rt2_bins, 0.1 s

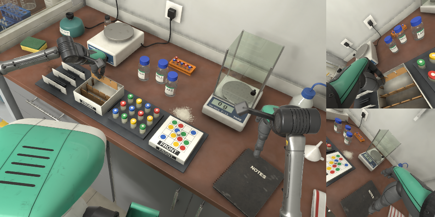R 434 -432 1138, 0 -1 -100, 100 0 0, 96, tips 15 -12 123, 21 106 124, 4 106 125, -13 107 122, -28 104 102. L 623 136 997, 6 -2 -100, -99 16 -7, 0, tips 15 -40 124, 16 -52 125, 6 -44 65, -10 -42 58, -21 -41 52. Base. Camera -67 -270 1724, 64 14 -76, 30 -95 8

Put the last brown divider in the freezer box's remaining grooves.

0 128 128 128 128 128 128 0 128 128 128 128 128 128 128 128 128 128 128 128 128 128 128 128 128 127 128 128 128 255 128 128 128 128 128 128 128 128 128 128 128 128 128 128 128 128 128 128
